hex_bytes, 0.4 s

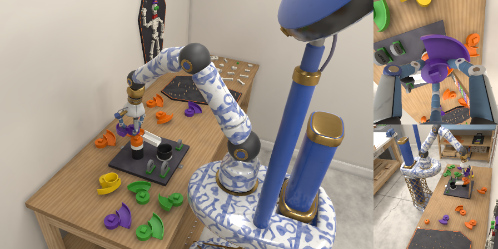R -201 813 1060, -13 99 7, -35 -11 93, 52, tips 0 -33 146, 30 17 146, -30 18 146. Base. Camera 999, 3 59 80, 100 -5 0

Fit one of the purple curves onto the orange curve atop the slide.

76B7FB8C58078037DDBC7800800800800800800800800800800800800
